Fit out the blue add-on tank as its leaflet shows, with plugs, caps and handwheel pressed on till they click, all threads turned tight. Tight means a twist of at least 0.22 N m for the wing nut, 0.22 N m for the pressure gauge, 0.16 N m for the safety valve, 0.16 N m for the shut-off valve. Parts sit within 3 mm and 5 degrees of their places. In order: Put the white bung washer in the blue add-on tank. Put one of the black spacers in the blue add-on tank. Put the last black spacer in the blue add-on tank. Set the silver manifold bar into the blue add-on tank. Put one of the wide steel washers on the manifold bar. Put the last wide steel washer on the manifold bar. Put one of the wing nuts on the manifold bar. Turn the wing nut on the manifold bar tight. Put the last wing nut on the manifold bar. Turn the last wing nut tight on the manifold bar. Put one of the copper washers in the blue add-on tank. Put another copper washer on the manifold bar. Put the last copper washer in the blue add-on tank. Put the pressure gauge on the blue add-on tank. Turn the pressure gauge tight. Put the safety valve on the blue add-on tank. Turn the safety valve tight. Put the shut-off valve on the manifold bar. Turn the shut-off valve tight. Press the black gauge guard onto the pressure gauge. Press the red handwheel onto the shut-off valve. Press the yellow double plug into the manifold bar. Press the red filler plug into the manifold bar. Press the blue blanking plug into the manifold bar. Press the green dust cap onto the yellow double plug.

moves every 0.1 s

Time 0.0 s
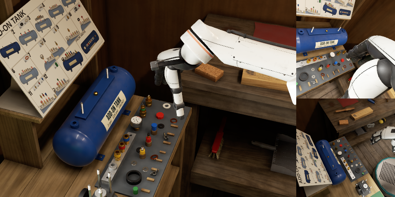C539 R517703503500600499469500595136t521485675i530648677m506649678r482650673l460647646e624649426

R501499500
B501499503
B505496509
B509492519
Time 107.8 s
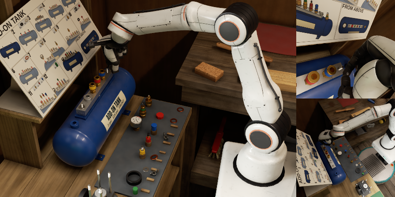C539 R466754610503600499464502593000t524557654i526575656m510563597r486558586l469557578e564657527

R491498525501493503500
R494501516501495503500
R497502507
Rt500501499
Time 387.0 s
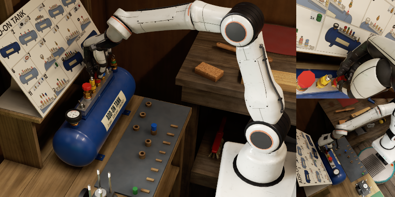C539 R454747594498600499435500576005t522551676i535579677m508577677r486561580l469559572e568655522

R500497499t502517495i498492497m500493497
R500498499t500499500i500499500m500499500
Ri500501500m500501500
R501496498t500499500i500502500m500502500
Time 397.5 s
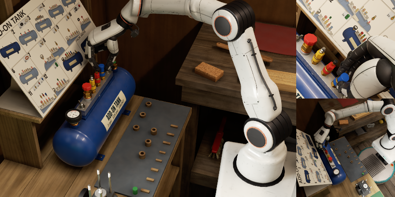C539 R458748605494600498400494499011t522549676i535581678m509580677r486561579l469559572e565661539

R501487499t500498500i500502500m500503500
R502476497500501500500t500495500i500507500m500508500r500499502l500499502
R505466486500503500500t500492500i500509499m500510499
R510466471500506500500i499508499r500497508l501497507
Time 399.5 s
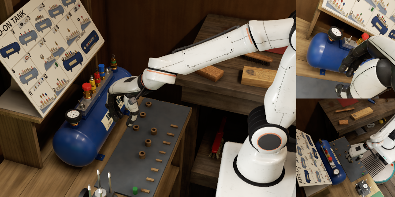C539 R482755533497600501426497567029t522542676i534591678m509592677r486557594l469555585e607649505

R513529461499514499500
R513534460499515499500
R513539460499515499500
R512544462499514498500
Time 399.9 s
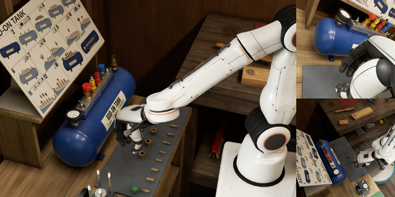C539 R488770516498600502443497582029t522542676i534591678m509592677r486557594l469555585e599649506

R511547467498513498500
R510548473498512498500
R507542481498509499500
R504534488498506499500
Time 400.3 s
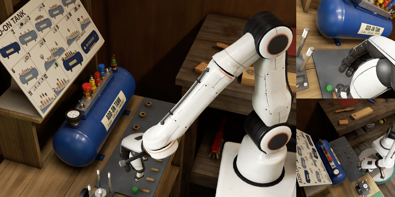C539 R491790506499600501457499590029t522542676i534591678m509592677r486557594l469555585e580650501

R503526493498504499500
R502519496499503500500
R502513498500502500500
R502510498
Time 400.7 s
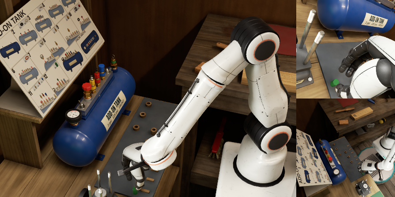C539 R492798505500600500461500592029t522542676i534591678m509592677r486557594l469555585e571653497

R501506498499501500500
hold
R501500500500500500500
hold
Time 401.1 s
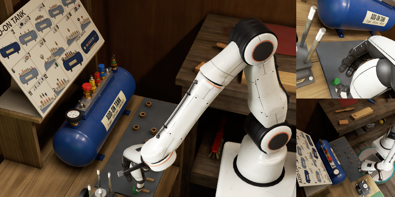C539 R492799505500600500461500592029t522542676i534591678m509592677r486557594l469555585e570653497

R500501499
R500507499
R500514500
R501515500
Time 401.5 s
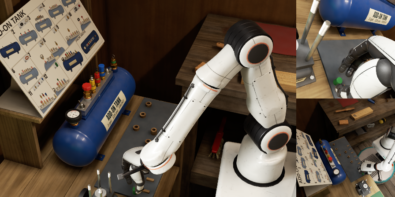C539 R492803505500600500461501592029t522542676i534591678m509592677r486557594l469555585e567654496

R501512499t500501500i500499500m500498500
R501510499t500503500i500496500m500496500
R501510499
R501506499t499503500i500496500m500496500
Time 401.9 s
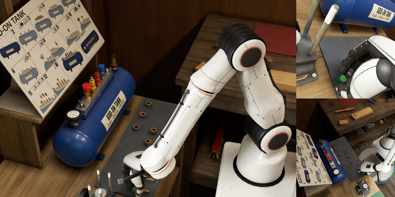C539 R492808505500600500461501592022t522544676i534588678m509588677r486557594l469555585e563656494

Rt499503500i500496500m500496500
Ri500496500m500496500
Rt500503500i500496500m500496500
Rt500503500i500496500m500496500
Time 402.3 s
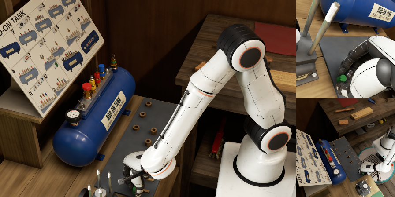C539 R492808505500600500461500592014t521547676i534583678m509583677r486557594l469555585e562656494

Rt500503500i500496500m500496500
Rt500503500i500496500m500496500
Rt500499500i500501500m500496500
R500499499m500496500
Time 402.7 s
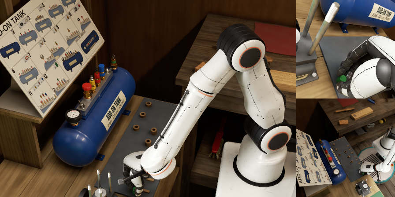C539 R492808505500600500461500592011t521548677i534581678m509579678r486557594l469555585e562656494

R500495499t500502500i499498500m500500499
R500490499t501509498i499495499m500499499r500501498l501500498
R500485499t501508498m500499499r500500496l501501496
R500480500t501508498i499495498m500497499r500500496
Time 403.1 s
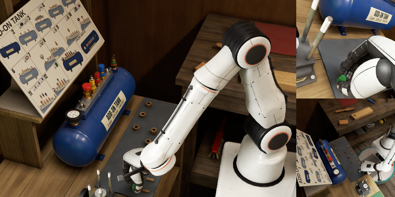C539 R492803505500600500461500592008t521550676i534581678m509578677r486557591l470556582e566655496

R498471504500499500500r500500496l501501496
R495463509500498500500i499494498r500500496l501501496
R491456516500498500500t501509497m500497498r500501496
R488452524501498500500t501510497i499493498m500496498r500501496l500501497
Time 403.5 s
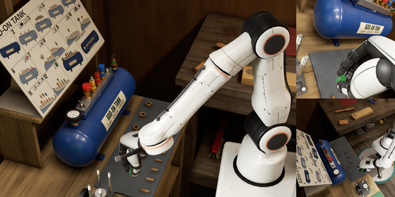C539 R489785511500600499459501591007t521550676i534580678m509577677r486557586l470557578e579651501

R484451530501497499500t501511497r500501496l500501497
R482456534501496499500i498493498r500501496l500501497
R480457538501496500500r499501496l500501497
R480459540501497501500r499501497l500501497
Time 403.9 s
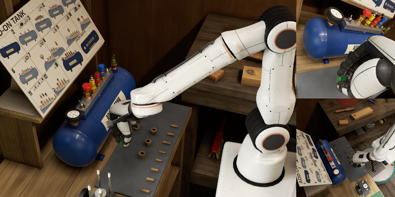C539 R480766527501600499454501589007t521550676i534580678m509577677r486559581l469559574e589649505

R478462541501497501500
R477464543501496500500t502511497r500502499
R477467544501496500500
R477468545501496501500
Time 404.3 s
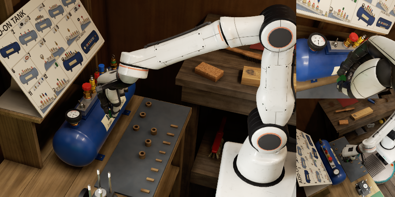C539 R470750547501600498448502585007t521551676i534580678m509577677r486560580l469559572e588649507

R477469545502496501500
R476471546502497501500
R475474547501497501500
R476477545501498501500
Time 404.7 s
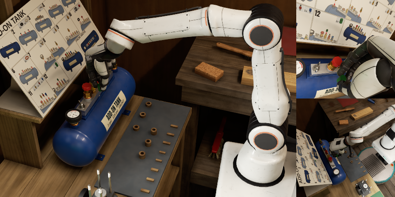C539 R459738567501600499443502582007t521551676i534580678m509577677r486560580l469559572e579650511

R479481541502498501500
R482487534
R486495525501499502500
R491501516
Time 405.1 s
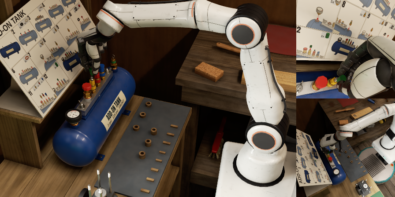C539 R452733582501600499441501581007t521551676i534580678m509577677r486560580l469559572e570653517

R496502507501500501500
hold
hold
hold
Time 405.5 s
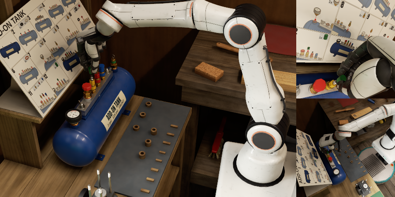C539 R451734583500600500442501581007t521551676i534580678m509577677r486560580l469559572e569654518

hold
hold
R501500499499500503500
R502501500498500506500
R503501501498500506500
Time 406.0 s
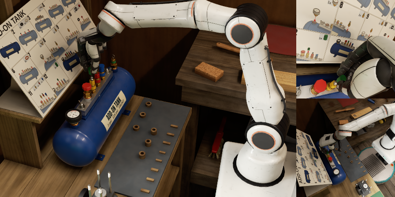C539 R451734583496600498442499581007t521551676i534580678m509577677r486560580l469559572e571653518

R503502499498500505500
R501504498
R501506499i498492497m499497499r499501499
R501507499
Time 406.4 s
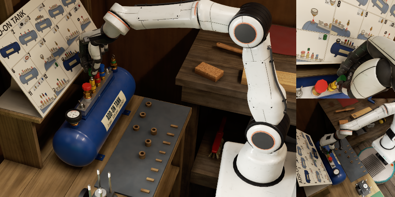C539 R451736583492600496442498581007t521551676i534580678m509577677r486560580l469559572e572653518

R501507499
R501504499
hold
hold
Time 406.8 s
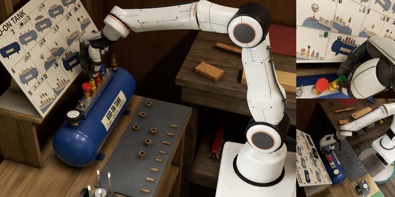C539 R451738583492600496442498581007t521551676i533580678m508577677r485561579l469559572e572653518

R501502498t502514496i498490497m500496499r500500501l500500501
R501505498t503525491i497485494m500491496
R500506499t504532487i497481492m499487493
R501506499i496481492l501500500
